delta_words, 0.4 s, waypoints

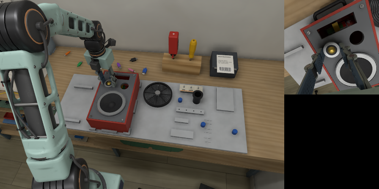R -220 734 590, 0 100 0, 94 0 -35, 42. Base. Camera 862, -7 82 57, 100 9 0

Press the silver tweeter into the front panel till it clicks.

R down 15 tipaway 0 close 9 B500500500
